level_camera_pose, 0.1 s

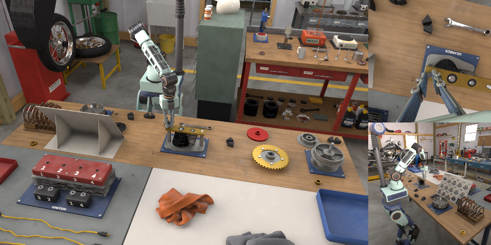R -60 961 1342, -1 100 1, 96 0 29, 16. Base. Camera 1111, 2 58 82, 100 -3 0
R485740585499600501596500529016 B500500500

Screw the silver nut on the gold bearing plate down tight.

R485740585499600501598501521000
